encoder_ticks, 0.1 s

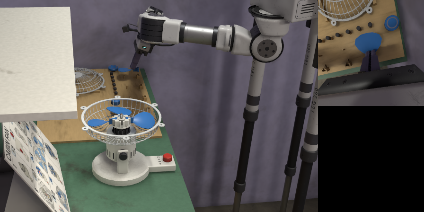R joints 34 93 102 92 -73 -84 -105, 416 -567 66, 32 -13 -94, -39 -92 -1, 3. Torso joints 656. Base. Camera 1358 1205 930, -46 -76 -46, -87 50 4
2435,3105,3204,3092,1219,1096,849,3,656,0,0,2048

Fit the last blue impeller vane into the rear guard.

2384,3144,3185,3145,1178,1071,815,0,651,0,0,2048
